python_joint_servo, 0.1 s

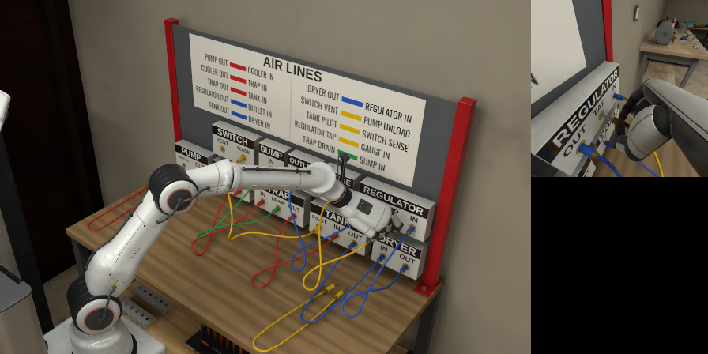R joints 27 33 73 -42 37 82, 795 -401 214, 54 5 -84, 9 -100 0, 0, tips 24 59 154, 25 88 156, 9 65 88, -15 61 79, -31 59 72. Torso joints 439. Base. Camera -508 -981 1251, 67 52 -53, 62 -79 0
arm.servo_j([0.463, 0.582, 1.280, -0.729, 0.645, 1.423])
arm.gripper.move(0.000)
arm.move_thumb(0.024, 0.059, 0.154)
arm.move_index(0.025, 0.088, 0.156)
arm.move_middle(0.009, 0.065, 0.088)
arm.move_ring(-0.015, 0.061, 0.079)
arm.move_little(-0.031, 0.059, 0.072)
torso.move(0.439)
base.move(0.000, 0.000, 0.000)

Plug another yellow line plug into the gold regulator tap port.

arm.servo_j([0.459, 0.600, 1.252, -0.727, 0.657, 1.417])
arm.move_thumb(0.025, 0.064, 0.151)
arm.move_index(0.026, 0.083, 0.154)
arm.move_middle(0.009, 0.064, 0.089)
arm.move_ring(-0.015, 0.062, 0.079)
arm.move_little(-0.030, 0.059, 0.073)
